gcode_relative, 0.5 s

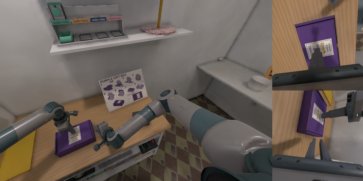R 567 127 127, 68 48 -55, 58 11 81, 16. L 610 290 97, 3 1 -100, -99 -12 -3, 0. Base. Camera 139 -23 818, 70 -22 -68, -30 -96 0

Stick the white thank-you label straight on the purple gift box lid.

T1 G91 G1 X-1.0 Y-0.2 Z0.7
T2 G91 G1 X-9.7 Y-1.4 Z-23.4
